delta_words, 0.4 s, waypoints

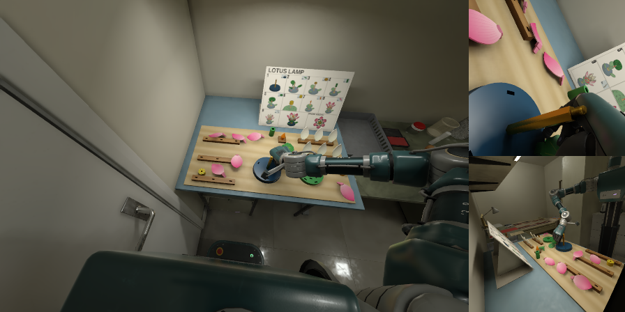R 195 634 359, 24 97 11, -33 -2 94, 21, tips 17 19 125, 15 68 125, 6 43 74, -10 40 66, -21 39 60. Base. Head 7 58. Camera 685, 0 85 53, 100 0 0

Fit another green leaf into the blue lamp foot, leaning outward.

R right 6 up 22 away 1 tipnear 5 ccw 4 tipleft 8 close 6t499506499i499500500m500500500r500500500l500500500 B500500500
